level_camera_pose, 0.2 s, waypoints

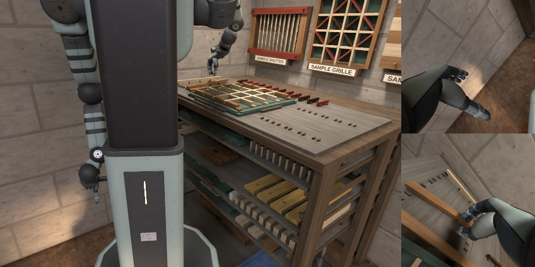R 69 227 1300, 0 100 -1, -52 0 85, 20, tips 13 23 105, 20 56 106, 5 56 105, -8 33 55. L -426 660 860, -4 100 6, 50 7 -86, 81, tips 13 10 103, 18 -89 104, 3 -89 105, -11 -90 102. Base. Camera 1150, 1 40 92, 100 -3 0
R517557575500600499448500585020t500500500i500500500m500500500r500500500 L393665465496600506550507414081t500500500i500500500m500500500r500500500 B500500500

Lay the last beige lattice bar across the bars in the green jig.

R503557594498600501452498588021t500499500m499501500 L394665465
